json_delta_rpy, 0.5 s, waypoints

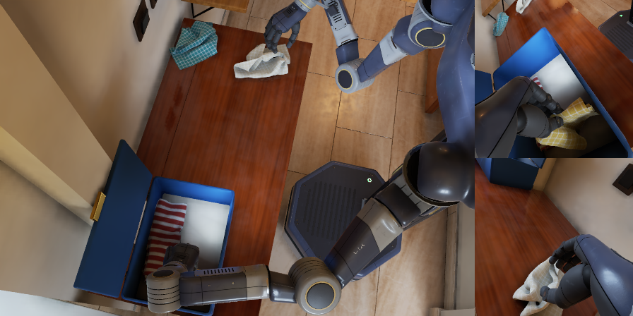R 431 -296 117, 1 25 -97, 75 63 17, 40, tips 15 19 125, 21 74 125, 4 74 125, -12 75 121, -27 77 109. L 525 456 151, -2 21 -98, -5 98 21, 0, tips 15 -39 125, 23 -51 126, 4 -49 126, -13 -47 122, -27 -49 109. Base. Camera 401 558 1233, 7 -37 -93, -97 -23 2

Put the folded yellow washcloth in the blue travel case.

{"right": {"position": {"x": 0.0, "y": 0.1, "z": 0.1}, "rotation": {"roll": 0.1, "pitch": 0.0, "yaw": 0.0}, "grip": 0.41, "thumb": {"thumb_x": 0.2, "thumb_y": -0.2, "thumb_z": 0.0}, "middle": {"middle_x": 0.0, "middle_y": 0.1, "middle_z": 0.0}, "ring": {"ring_x": 0.0, "ring_y": 0.1, "ring_z": 0.0}, "little": {"little_x": 0.0, "little_y": 0.2, "little_z": 0.0}}, "left": {"position": {"x": 2.8, "y": -5.4, "z": -27.3}, "rotation": {"roll": 2.0, "pitch": -0.1, "yaw": 0.0}, "thumb": {"thumb_x": 3.7, "thumb_y": -33.5, "thumb_z": -16.6}, "index": {"index_x": -4.6, "index_y": 17.9, "index_z": -8.2}, "middle": {"middle_x": 0.9, "middle_y": 9.5, "middle_z": -5.7}, "ring": {"ring_x": 0.0, "ring_y": -0.4, "ring_z": -0.1}}, "base": {"forward": 0.0, "left": 0.1, "turn_left": 0.0}}
